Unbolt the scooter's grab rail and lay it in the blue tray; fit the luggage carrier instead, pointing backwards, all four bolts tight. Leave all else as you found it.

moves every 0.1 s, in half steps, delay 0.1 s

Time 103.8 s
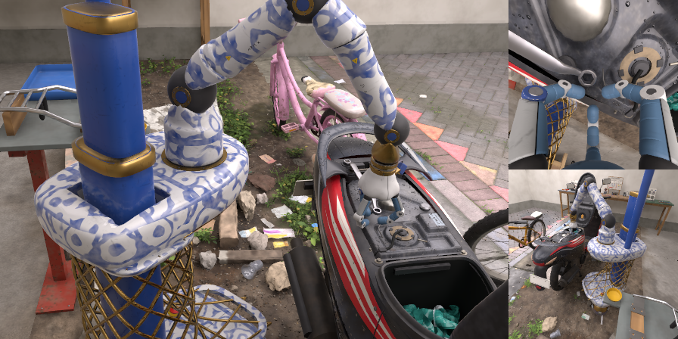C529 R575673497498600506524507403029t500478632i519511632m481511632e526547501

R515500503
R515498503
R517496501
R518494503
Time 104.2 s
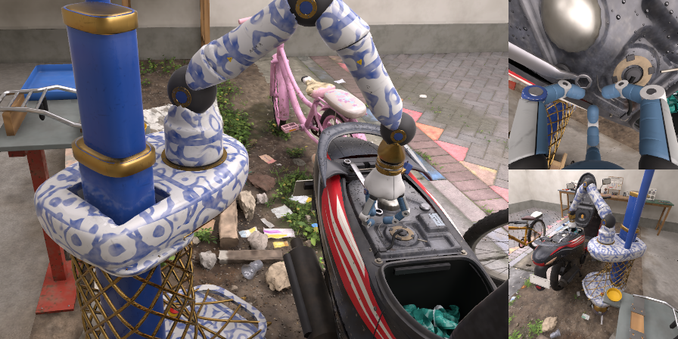C529 R578672497498600507525507403028t500478632i519511632m481511632e527548501

R518492503500498500500t500500501
R520490504500496500500
R520490504500494500500
R521492506500494500500
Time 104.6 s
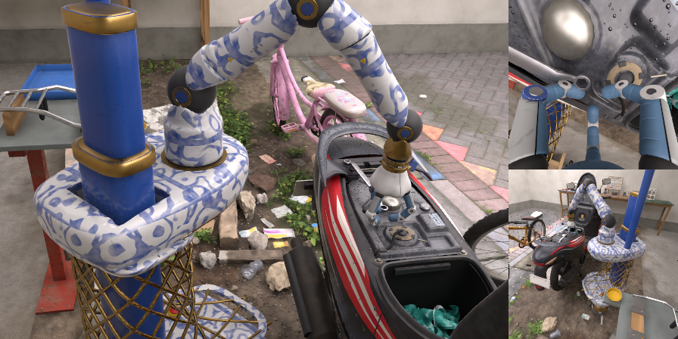C529 R581670498498600507527507404028t500478632i519511632m481511632e528549502

R521494506500496500500
R521496506500496500500
R522498504499496498500t500499501
R521500506499496498500
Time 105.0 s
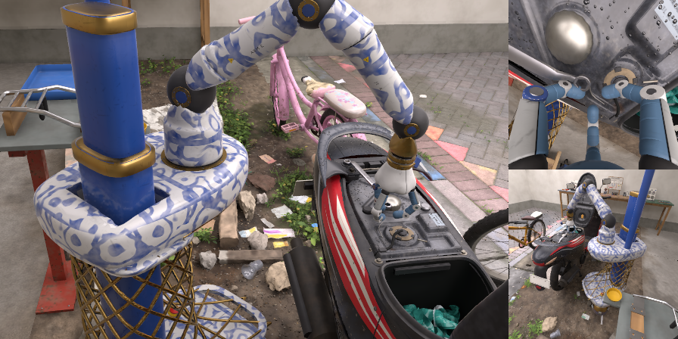C529 R583669498497600507531507405029t500478633i519511632m481511632e529549502

R522500507
hold
hold
hold
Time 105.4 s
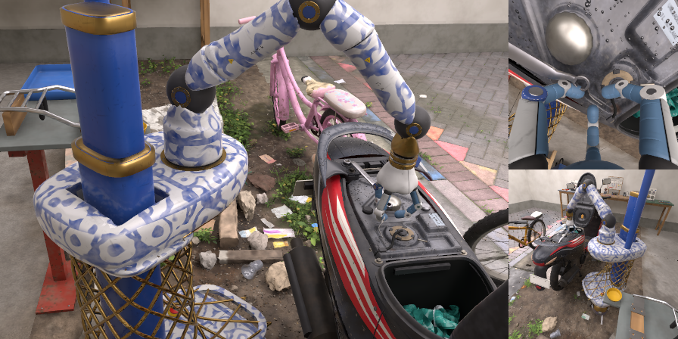C529 R583669498497600507535507406029t500477633i519511632m481511632e529550501

Rt500501500
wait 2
R523500509500502500500
R528500508
R529500509499500498500
R530500511
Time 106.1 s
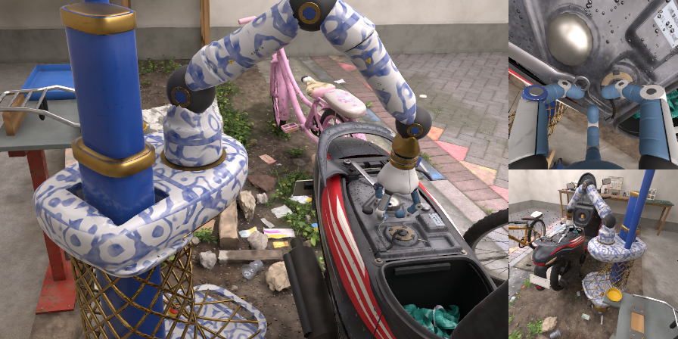C529 R584669498497600507536508407029t500477633i519511632m481511632e529550501

R533500511499502498500
R535500512
R536500514499504498500t500503499
R539500514499502498500
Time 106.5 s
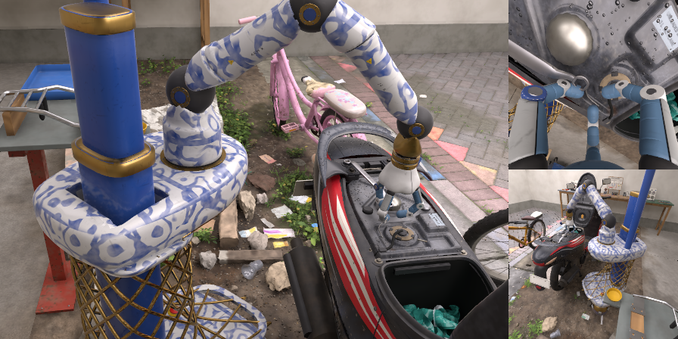C529 R585669498497600507540507409030t500477633i519511632m481511632e530551501

R540500516
R544500517499504498500
R548500519499504498500t500504499
R552500521499502498500
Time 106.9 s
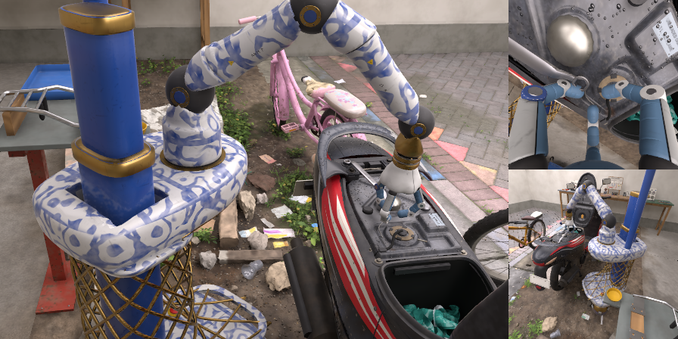C529 R586669498497600507543508410029t500477633i519511632m481511632e531552501

R552500521499502498500
R551500522499504498500t500504499
R552500524499502498500t500505499
R553500525497500500500
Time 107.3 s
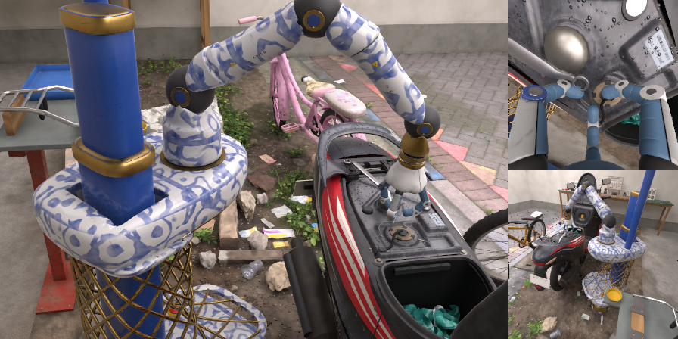C529 R590669500497600507548508413029t500477633i519511632m481511632e532554502

R555500527497500500500
R553500528500500500500
R556500531500496500500
R554500532499494498500
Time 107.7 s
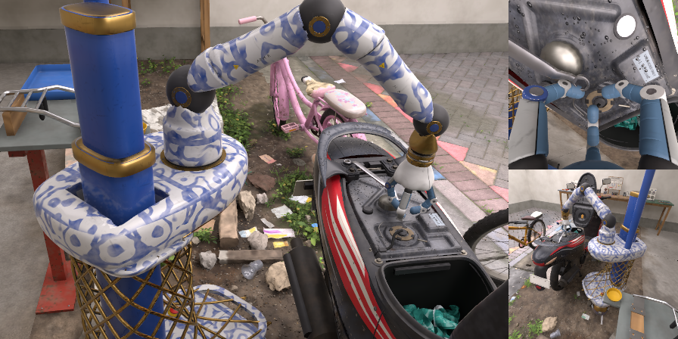C529 R595669502496600507554508416029t500478633i519511632m481511632e536558503

R552500532499496498500
R549500532499494498500
R549500532499492498500
R543500531500494500500t500503498
